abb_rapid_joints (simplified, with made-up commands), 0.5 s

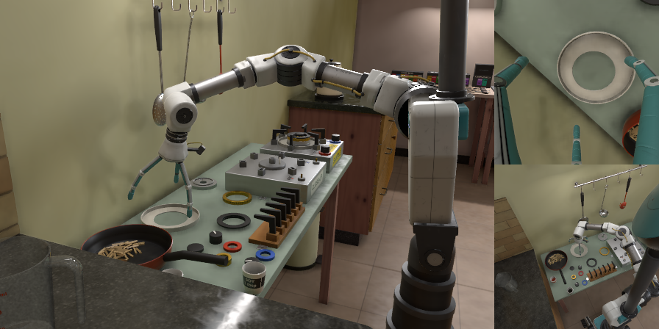R joints 112 15 -124 61 -76 64 123, 752 -72 843, 26 -9 -96, -15 98 -14, 175, tips 0 -104 195, 90 52 195, -90 52 195. Torso joints 264. Camera 142 1017 1357, 29 -90 -31, -95 -31 1
MoveAbsJ [112.0,14.8,-124.5,61.1,-76.2,64.1,122.8], v10, fine, tool0;
g_MoveTo 174.9;
Set_thumb [0.0,-104.1,195.0];
Set_index [90.1,51.9,195.3];
Set_middle [-90.0,52.0,194.8];
Set_torso [263.8];

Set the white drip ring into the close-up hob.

MoveAbsJ [111.2,15.3,-125.3,64.5,-78.1,62.0,126.3], v60, fine, tool0;
Set_thumb [0.0,-104.4,194.9];
Set_index [90.5,52.0,195.1];
Set_middle [-90.3,52.2,194.6];
